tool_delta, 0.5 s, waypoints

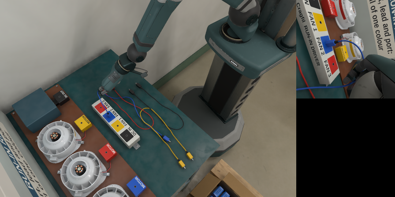R -190 828 568, -41 87 28, -60 -3 -80, 28, tips 15 17 124, 15 77 126, 6 44 74. Camera 914, -1 85 53, 100 1 0

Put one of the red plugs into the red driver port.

R490488548506503506501t500500500i500500500m500500499
